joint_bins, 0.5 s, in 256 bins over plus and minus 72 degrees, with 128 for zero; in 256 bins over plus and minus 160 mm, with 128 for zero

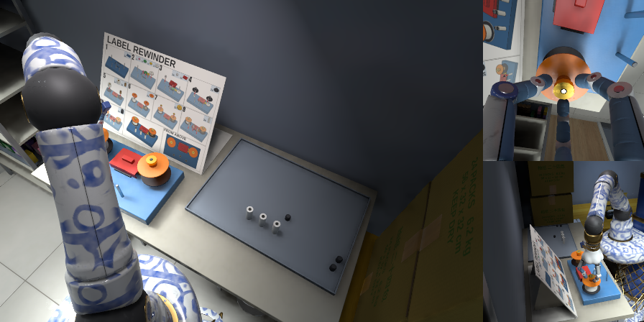R joints -17 37 22 79 -15 67 -101, 517 281 122, 1 0 -100, -79 61 -1, 35, tips 0 -25 147, 22 13 147, -22 12 147. Torso joints 506. Camera -12 -192 756, 61 5 -79, 12 -99 4

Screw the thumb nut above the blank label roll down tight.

139 132 147 127 114 131 48 46 128 132 128 125 126 128 132 126 128 128
